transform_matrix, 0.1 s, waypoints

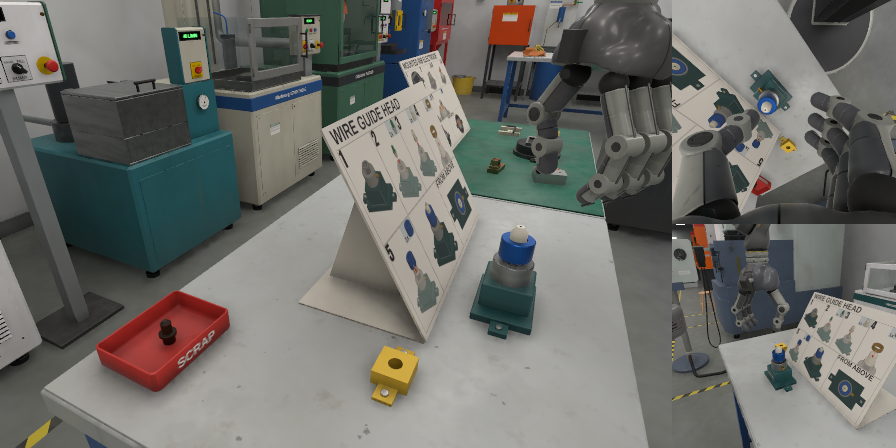R 232 -297 1070, 0 0 -100, 3 100 0, 66, tips 0 -46 176, 30 43 178, 0 44 178, -30 43 178. Base. Camera 671 30 1236, -33 -83 -46, -93 37 0
matrix: -0.999 0.032 -0.002 0.232 0.032 0.999 0.000 -0.297 0.002 0.000 -1.000 1.070; gripper: 0.066; thumb: 0.000 -0.046 0.176; index: 0.030 0.043 0.178; middle: 0.000 0.044 0.178; ring: -0.030 0.043 0.178
base: 0.000 0.000 0.000

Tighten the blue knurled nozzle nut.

done
